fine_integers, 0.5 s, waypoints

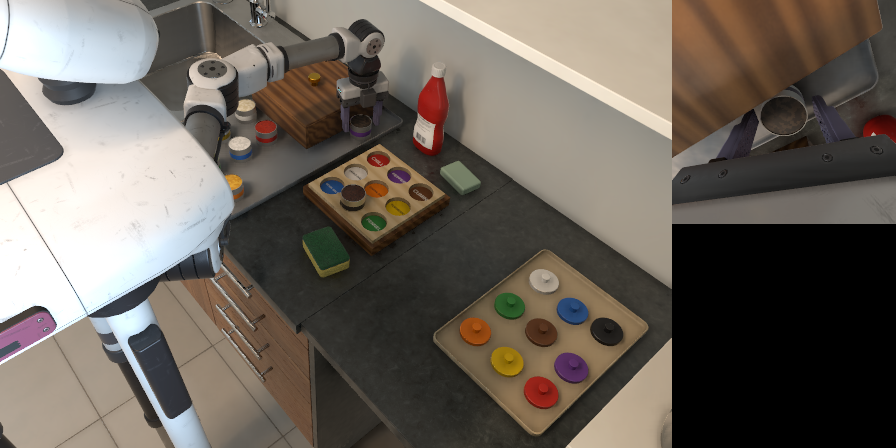R 826 265 39, 0 0 -100, 94 -34 0, 68. Base. Camera 52 -574 951, 43 51 -75, 77 -63 1
82637,26471,3914,25699,18044,-83,6762,0,0,0

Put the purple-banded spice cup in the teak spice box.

82619,26482,3583,25703,18046,-66,4065,-1,0,0
